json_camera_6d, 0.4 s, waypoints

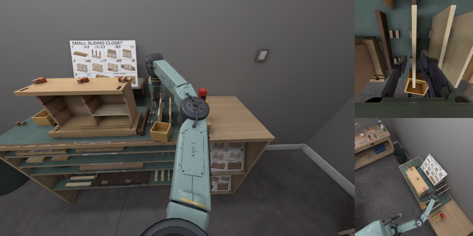R -111 -85 731, 0 80 61, 100 -3 3, 33. Base. Camera 508, 0 -80 -60
{"arm": {"position": [-0.111, -0.085, 0.731], "rotation": [-0.043, -0.605, 0.795, 0.999, -0.029, 0.032], "gripper": 0.033}, "base": [0.000, 0.000, 0.000]}

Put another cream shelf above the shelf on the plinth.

{"arm": {"position": [-0.111, -0.049, 0.759], "rotation": [-0.043, -0.604, 0.796, 0.999, -0.028, 0.033], "gripper": 0.033}, "base": [0.000, 0.000, 0.000]}
